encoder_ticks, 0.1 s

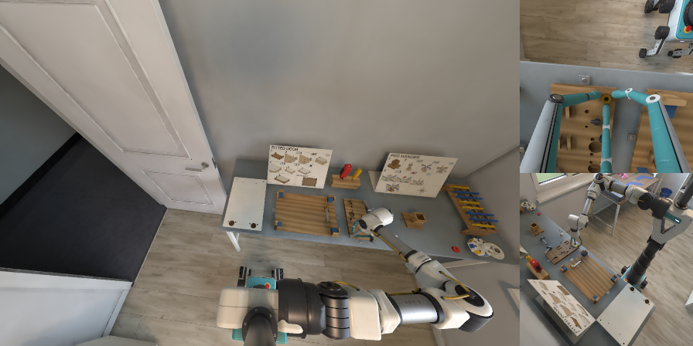R joints 19 90 -48 110 79 -63 -39, 378 -566 882, 0 0 -100, 48 88 0, 24, tips 0 -18 199, 16 9 199, -16 9 199. Torso joints 470. Base. Camera 47 -9 1984, 57 4 -82, 6 -100 -1
2270,3070,1500,3295,2944,1328,1605,24,0,-18,199,16,9,199,-16,9,199,470,0,0,2048

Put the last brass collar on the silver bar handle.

2270,3070,1500,3295,2944,1328,1605,16,0,-16,198,13,8,198,-13,8,198,470,0,0,2048
